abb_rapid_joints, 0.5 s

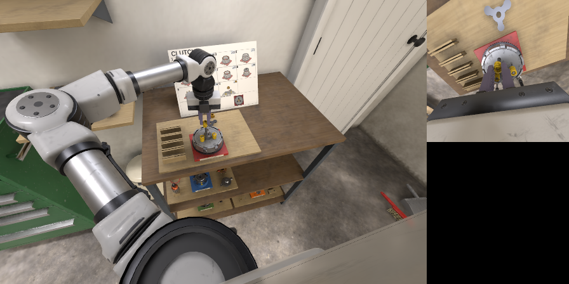R joints -38 106 91 105 75 85 -53, 711 -130 128, 0 0 -100, -22 -97 0, 16. Torso joints 656. Camera 243 -22 582, 61 -18 -77, -29 -96 0
MoveAbsJ [-37.8,105.7,91.0,104.7,74.9,85.2,-53.2], vmax, fine, tool0;
g_MoveTo 16.0;
Set_torso [655.5];

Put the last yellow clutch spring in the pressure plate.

MoveAbsJ [-37.5,105.6,91.5,105.2,75.1,84.7,-54.1], vmax, fine, tool0;
g_MoveTo 0.0;
